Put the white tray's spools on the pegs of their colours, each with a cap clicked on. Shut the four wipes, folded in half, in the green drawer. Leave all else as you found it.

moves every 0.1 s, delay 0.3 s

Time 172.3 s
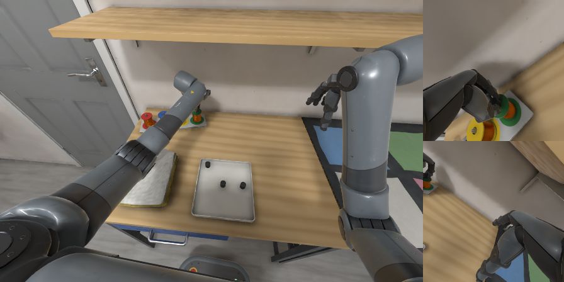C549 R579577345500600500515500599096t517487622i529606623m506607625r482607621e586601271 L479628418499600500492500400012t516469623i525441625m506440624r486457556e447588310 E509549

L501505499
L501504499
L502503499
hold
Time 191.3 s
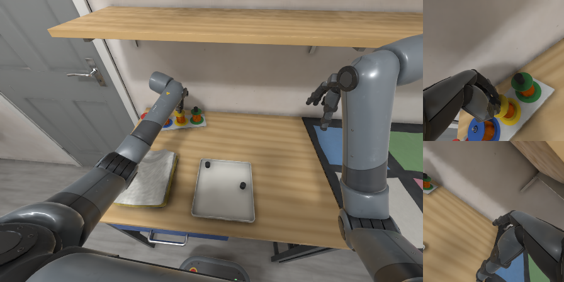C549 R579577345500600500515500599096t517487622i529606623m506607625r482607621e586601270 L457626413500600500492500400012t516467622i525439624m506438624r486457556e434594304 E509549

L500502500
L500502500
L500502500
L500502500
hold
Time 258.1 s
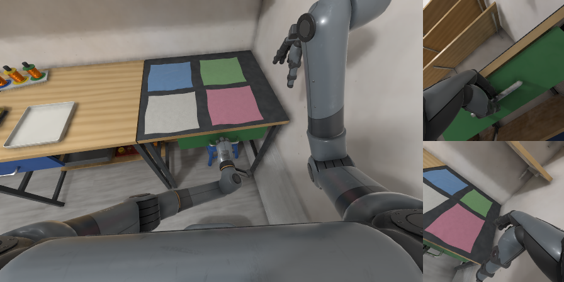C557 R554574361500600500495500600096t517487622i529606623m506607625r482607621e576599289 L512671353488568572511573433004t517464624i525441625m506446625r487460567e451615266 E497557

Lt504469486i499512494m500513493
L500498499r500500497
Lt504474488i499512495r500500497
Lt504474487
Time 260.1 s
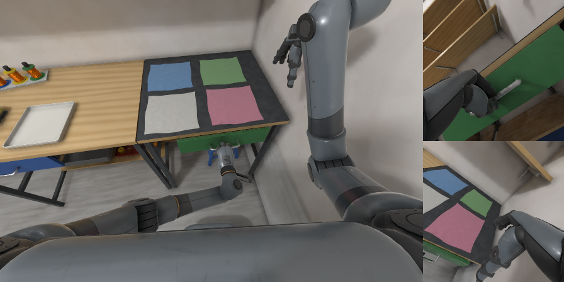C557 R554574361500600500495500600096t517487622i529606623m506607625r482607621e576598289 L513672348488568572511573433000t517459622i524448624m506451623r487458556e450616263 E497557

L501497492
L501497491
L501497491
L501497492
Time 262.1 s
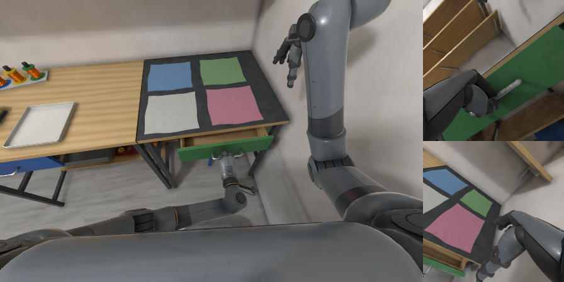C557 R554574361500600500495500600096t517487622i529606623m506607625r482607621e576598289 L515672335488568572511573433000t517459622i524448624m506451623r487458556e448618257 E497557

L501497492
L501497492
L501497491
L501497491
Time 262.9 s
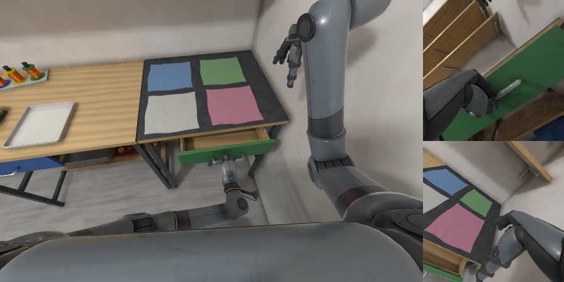C557 R554574361500600500495500600096t517487622i529606623m506607625r482607621e576598289 L516672330488568572511573433000t517459622i524448624m506451623r487458556e448619254 E497557

L501497491
L501497491
L501497492
L501497492
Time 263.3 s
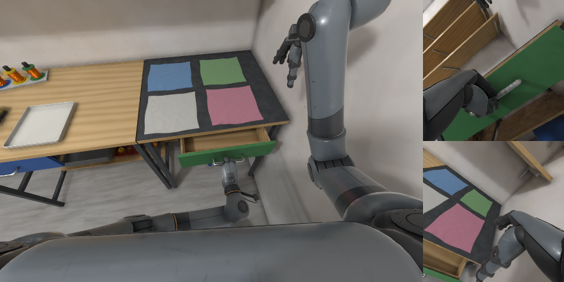C557 R554574361500600500495500600096t517487622i529606623m506607625r482607621e576598289 L516672328489568572511573433000t517459622i524448624m506451623r487458556e447619253 E497557

L501497491
L501498491
L500498491
L500497491
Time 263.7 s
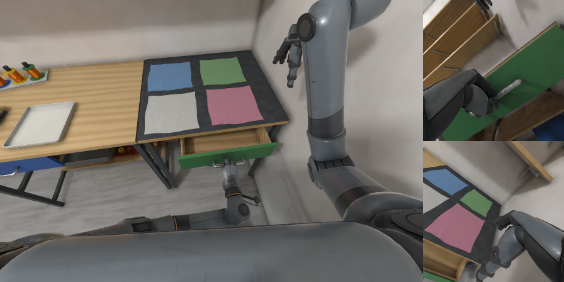C557 R554574361500600500495500600096t517487622i529606623m506607625r482607621e576598289 L517672325488568572511573433000t517459622i524448624m506451623r487458556e447620252 E497557

L501497492
L501498492
L501498491
L501497491
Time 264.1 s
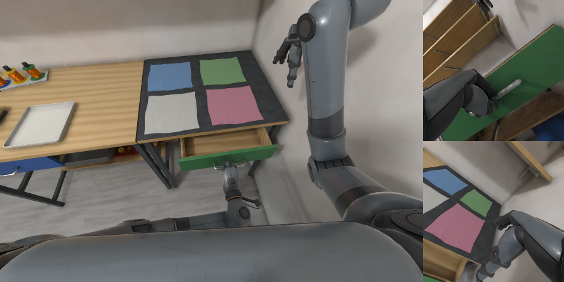C557 R554574361500600500495500600096t517487622i529606623m506607625r482607621e576598289 L517672322489568572511573433000t517459622i524448624m506451623r487458556e447620251 E497557

L500497492
L500498492501499500500
L501498491
L501498491
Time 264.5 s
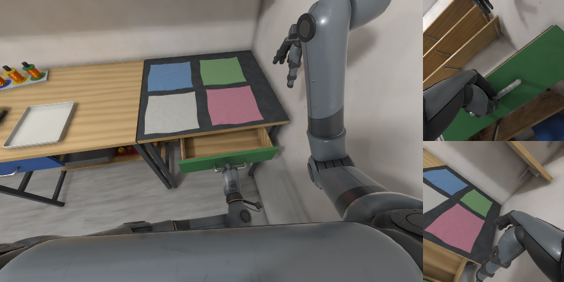C557 R554574361500600500495500600096t517487622i529606623m506607625r482607621e576598289 L518672320488568572511573433000t517459622i524448624m506451623r487458556e447620250 E497557

L501497491
L500498492
L500498492
L501498492
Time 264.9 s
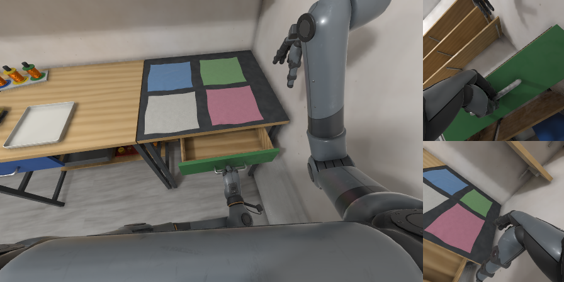C557 R554574361500600500495500600096t517487622i529606623m506607625r482607621e576598289 L518672318488567573511574434000t517459622i524448624m506451623r487458556e448620248 E497557

L501498491
L501498491
L501498491
L500498491
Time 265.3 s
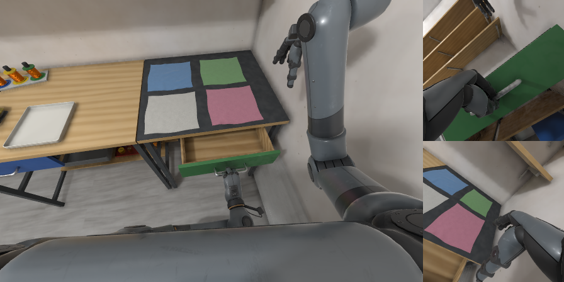C557 R554574361500600500495500600096t517487622i529606623m506607625r482607621e576598289 L518672315488567573511574434000t517459622i524448624m506451623r487458556e448621247 E497557

L500498491
L500498492
L501498492
L501498492
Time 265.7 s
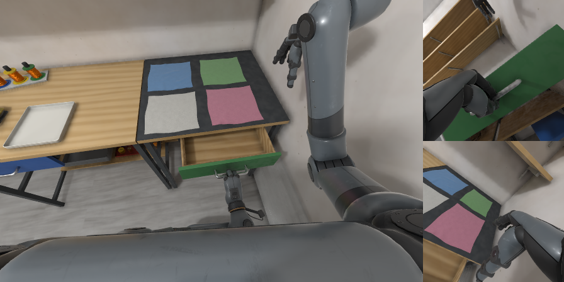C557 R554574361500600500495500600096t517487622i529606623m506607625r482607621e576598289 L519672313488567573511574434000t517459622i524448624m506451623r487458556e448621246 E497557

L500498491
L501498491
L501498491
L500498492
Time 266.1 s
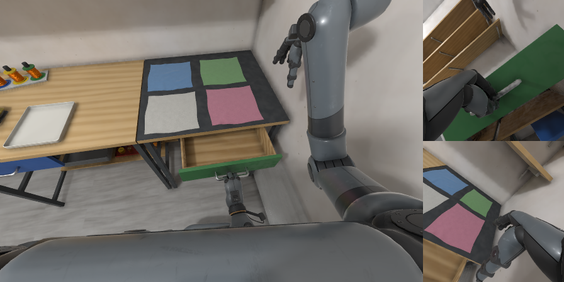C557 R554574361500600500495500600096t517487622i529606623m506607625r482607621e576598289 L519672310488567573511574434000t517459622i524448624m506451623r487458556e448621245 E497557

L500498492
L501498491
L501498491
L501498491
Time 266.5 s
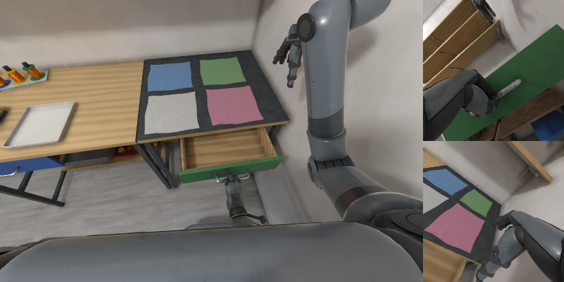C557 R554574361500600500495500600096t517487622i529606623m506607625r482607621e576598289 L520672308488567573511574434000t517459622i524448624m506451623r487458556e448621244 E497557

L501498492
L500498492
L500498491
L501498491
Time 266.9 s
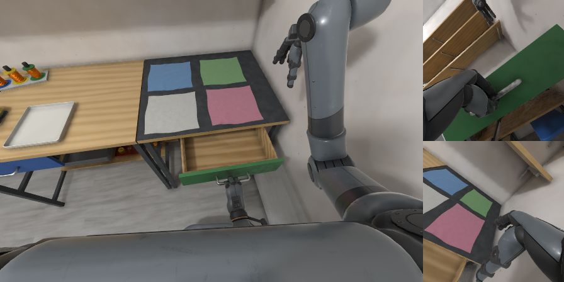C557 R554574361500600500495500600096t517487622i529606623m506607625r482607621e576598289 L520672305488567573511574434000t517459622i524448624m506451623r487458556e449621242 E497557

L501498491
L500498492
L501498492
L501498492
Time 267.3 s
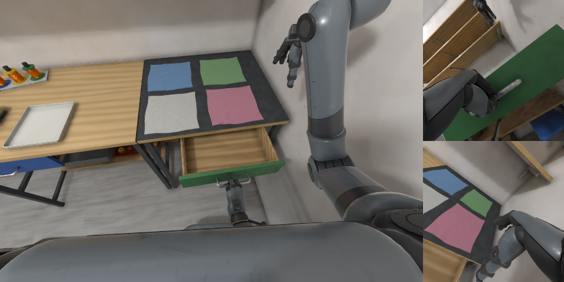C557 R554574361500600500495500600096t517487622i529606623m506607625r482607621e576598289 L520672303488567573511574434000t517458622i524448624m506451623r487458556e449621241 E497557

L501498491
L501498491
L501498491
L501498491
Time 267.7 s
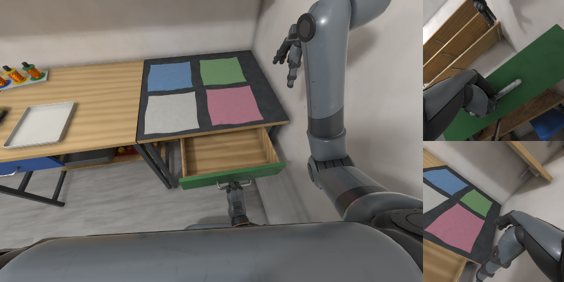C557 R554574361500600500495500600096t517487622i529606623m506607625r482607621e576598289 L521672300488567573511574434000t517458622i524448624m506451623r487458556e449621240 E497557

L501498491
L500498491
L500498492
L501498492
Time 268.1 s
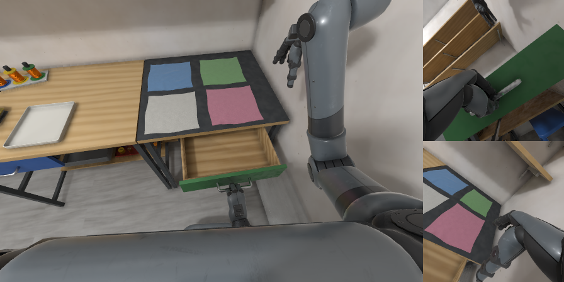C557 R554574361500600500495500600096t517487622i529606623m506607625r482607621e576598289 L521672298488567573511574434000t517458622i524448624m506451623r487458556e449621239 E497557

L501498492
L501498491
L501498491
L501498491
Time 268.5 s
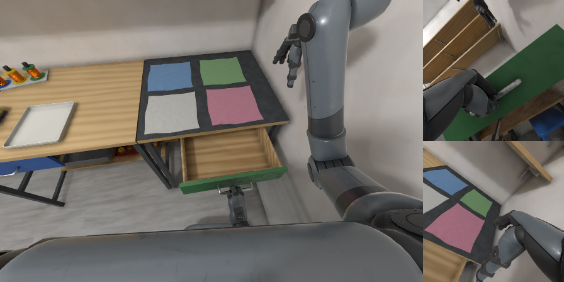C557 R554574361500600500495500600096t517487622i529606623m506607625r482607621e576598289 L522672295488567573511574434000t517458622i524448624m506451623r487458556e450622237 E497557

L501498491
L501498491
L500498492
hold
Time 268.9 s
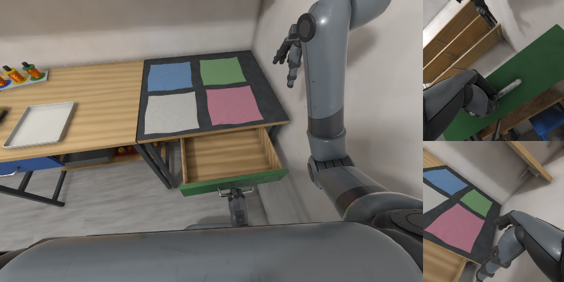C557 R554574361500600500495500600096t517487622i529606623m506607625r482607621e576598289 L522672293488567573511574434000t517458622i524448624m506451623r487458556e450622236 E497557

hold
hold
L500500499
hold
